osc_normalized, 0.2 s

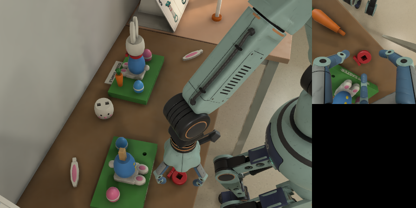R 356 141 39, 0 0 -100, 12 99 0, 81, tips 0 -47 147, 42 24 147, -42 24 147. Base. Camera 434 507 807, -3 -61 -79, -100 5 0

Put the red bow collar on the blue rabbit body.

[0.002, 0.003, -0.099, -0.013, 0.015, -0.001, 0.16, 0.000, 0.037, 0.001, -0.026, -0.013, 0.000, 0.026, -0.015, 0.000, 0.000, 0.000, 0.000]
